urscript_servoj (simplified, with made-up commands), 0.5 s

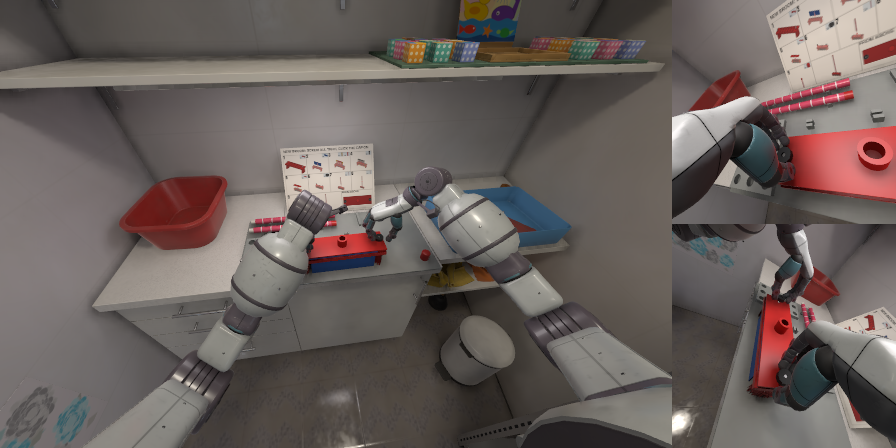R joints 39 40 -22 99 75 -85 -42, 643 -244 994, 1 0 -100, 34 94 0, 33, tips 21 31 153, 30 84 155, 6 85 155. L joints 38 9 -37 110 -8 -111 58, 643 25 997, 0 -1 -100, -89 -46 0, 33, tips 21 -31 153, 30 -84 155, 5 -84 154. Torso joints 564. Base. Head -8 42. Camera 118 -12 1551, 73 -10 -67, -14 -99 0
right: servoj([0.6849, 0.7002, -0.3882, 1.7335, 1.3053, -1.4750, -0.7276])
right: rq_move(184)
right: set_thumb([0.021, 0.031, 0.153])
right: set_index([0.030, 0.084, 0.155])
right: set_middle([0.006, 0.085, 0.155])
left: servoj([0.6687, 0.1543, -0.6409, 1.9198, -0.1374, -1.9426, 1.0063])
left: rq_move(184)
left: set_thumb([0.021, -0.031, 0.153])
left: set_index([0.030, -0.084, 0.155])
left: set_middle([0.005, -0.084, 0.154])
set_torso([0.564])
set_base([0.000, 0.000, 0.0000])
set_head([-0.1380, 0.7345])

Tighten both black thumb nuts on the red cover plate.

right: servoj([0.6949, 0.6958, -0.3914, 1.7134, 1.3303, -1.4906, -0.7595])
right: rq_move(185)
right: set_middle([0.006, 0.084, 0.155])
left: servoj([0.6767, 0.1420, -0.6477, 1.9038, -0.1625, -1.9688, 1.0230])
left: set_index([0.030, -0.085, 0.155])
left: set_middle([0.005, -0.085, 0.154])
set_base([0.000, 0.000, -0.0004])
